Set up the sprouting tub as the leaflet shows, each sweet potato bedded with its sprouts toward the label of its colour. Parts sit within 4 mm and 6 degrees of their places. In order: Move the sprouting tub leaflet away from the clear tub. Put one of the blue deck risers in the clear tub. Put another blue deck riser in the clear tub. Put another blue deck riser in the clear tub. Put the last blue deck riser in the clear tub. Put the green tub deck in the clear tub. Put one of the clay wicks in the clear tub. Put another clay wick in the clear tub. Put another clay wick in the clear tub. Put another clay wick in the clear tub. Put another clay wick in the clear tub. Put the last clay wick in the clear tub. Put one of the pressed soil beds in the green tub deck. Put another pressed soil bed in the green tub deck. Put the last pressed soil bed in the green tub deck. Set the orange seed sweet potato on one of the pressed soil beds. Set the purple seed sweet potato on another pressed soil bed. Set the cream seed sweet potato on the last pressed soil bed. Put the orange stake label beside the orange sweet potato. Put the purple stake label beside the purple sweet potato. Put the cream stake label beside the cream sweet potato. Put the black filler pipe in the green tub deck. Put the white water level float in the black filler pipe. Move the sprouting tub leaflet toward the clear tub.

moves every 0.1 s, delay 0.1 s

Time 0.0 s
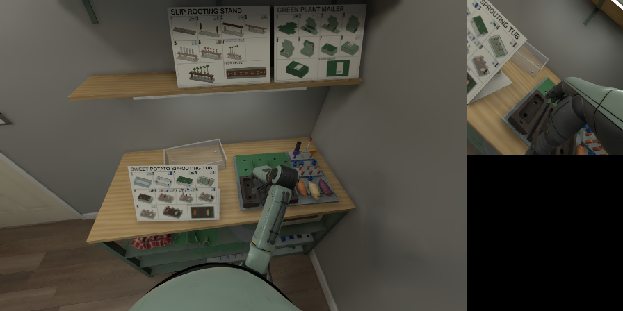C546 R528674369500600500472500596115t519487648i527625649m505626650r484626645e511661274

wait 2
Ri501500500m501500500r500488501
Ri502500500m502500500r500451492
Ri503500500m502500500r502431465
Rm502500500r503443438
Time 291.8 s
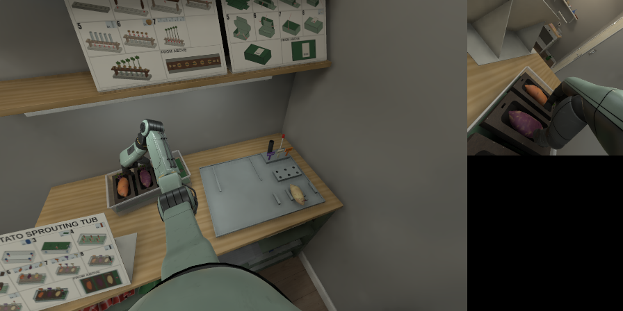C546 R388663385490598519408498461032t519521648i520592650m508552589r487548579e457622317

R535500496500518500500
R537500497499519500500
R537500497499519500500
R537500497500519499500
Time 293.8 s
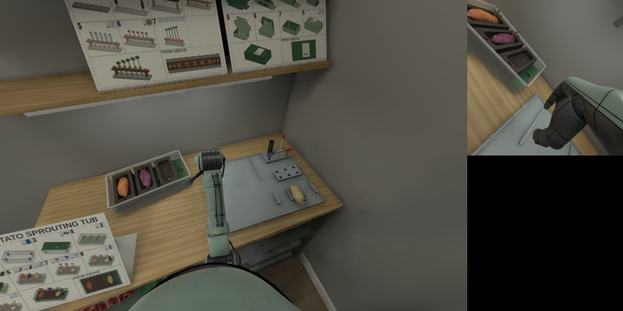C546 R472662380517598512450498587032t519521648i520592650m508552589r487548579e490659283

R537500498500519499500
R537500498500519499500
R538499498500519499500
R537499498499518499500
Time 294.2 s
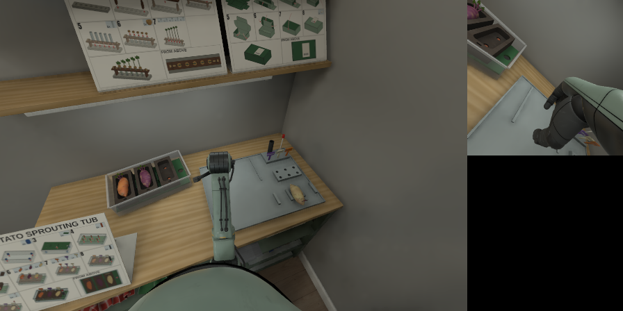C546 R489662378519598506478498597032t519521648i520592650m508552589r487548579e493660281

R537499498499518499500
R538499499500519499500
R538500498500519499500
R537500498500519499500
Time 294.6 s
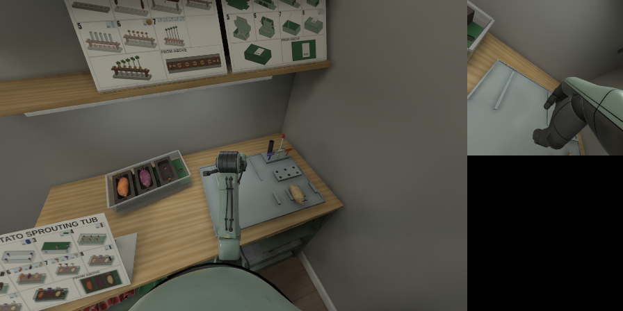C546 R506661377520598500507498600032t519521648i520592650m508552589r487548579e496660281

R537499499500519499500
R538499499500519499500
R537500498499519499500
R537501498499519499500
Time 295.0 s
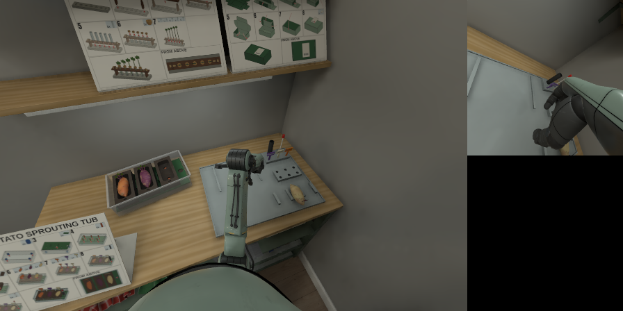C546 R523661376520598494536499593032t519521648i520592650m508552589r487548579e499659283

R538501498500518499500
R538501498500518500500
R538501498500519500500
R538501498500519499500
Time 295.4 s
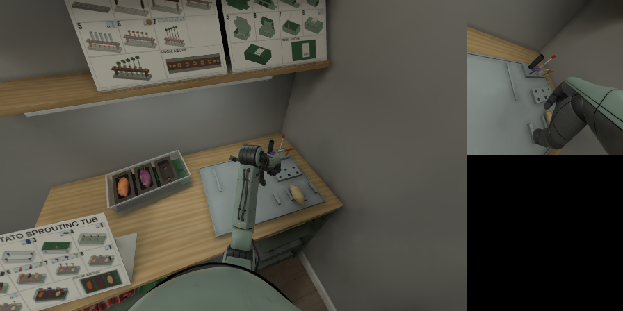C546 R540662375516598488561499579032t519521648i520592650m508552589r487548579e504657287

R538503498500519499500
R538504498500519499500
R538506497500518499500
R538507498500518499500
